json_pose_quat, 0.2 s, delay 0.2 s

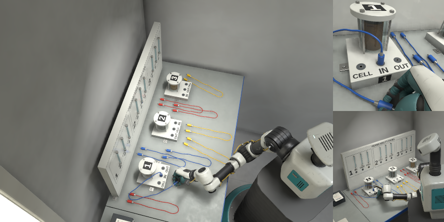R 430 -427 17, 47 0 -88, 0 -100 0, 1, tips 17 35 124, 16 57 125, 6 44 64, -10 42 57, -22 41 51. Base. Camera 829 49 1762, -31 -43 -85, -80 60 -1
{"arm": {"position": [0.430, -0.427, 0.017], "rotation": [0.002, 0.970, -0.001, 0.243], "gripper": 0.001, "thumb": [0.017, 0.035, 0.124], "index": [0.016, 0.057, 0.125], "middle": [0.006, 0.044, 0.064], "ring": [-0.010, 0.042, 0.057], "little": [-0.022, 0.041, 0.051]}, "base": [0.000, 0.000, 0.000]}

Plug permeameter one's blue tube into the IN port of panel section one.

{"arm": {"position": [0.419, -0.403, 0.053], "rotation": [-0.042, 0.978, 0.092, 0.182], "gripper": 0.000, "thumb": [0.017, 0.047, 0.120], "index": [0.018, 0.045, 0.121], "middle": [0.006, 0.045, 0.062], "ring": [-0.010, 0.043, 0.056], "little": [-0.022, 0.042, 0.051]}}
